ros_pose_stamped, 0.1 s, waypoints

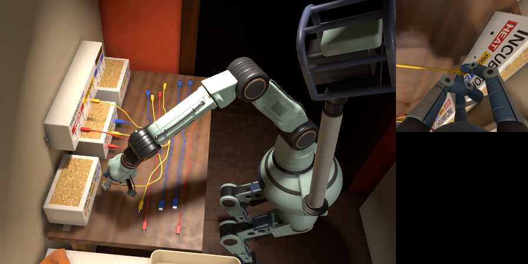R 596 243 66, 50 -2 -87, 87 -3 50, 17, tips 0 28 101, 11 0 142, -11 0 142. Base. Camera 345 938 1129, -2 -67 -74, -100 -5 7
pose: {position: {x: 0.5958, y: 0.2429, z: 0.0663}, orientation: {x: 0.696, y: 0.671, z: 0.180, w: 0.185}}
gripper: {position: 0.0173}
thumb: {thumb_x: 0.0000, thumb_y: 0.0282, thumb_z: 0.1013}
index: {index_x: 0.0106, index_y: -0.0002, index_z: 0.1422}
middle: {middle_x: -0.0111, middle_y: 0.0005, middle_z: 0.1421}
base: {forward: 0.0000, left: 0.0000, turn_left: 0.000}

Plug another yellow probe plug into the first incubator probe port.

pose: {position: {x: 0.6018, y: 0.2588, z: 0.0485}, orientation: {x: 0.696, y: 0.671, z: 0.180, w: 0.185}}
gripper: {position: 0.0197}
thumb: {thumb_x: 0.0000, thumb_y: 0.0283, thumb_z: 0.1022}
index: {index_x: -0.0132, index_y: -0.0010, index_z: 0.1276}
middle: {middle_x: 0.0125, middle_y: -0.0013, middle_z: 0.1275}
base: {forward: -0.0002, left: 0.0000, turn_left: 0.000}
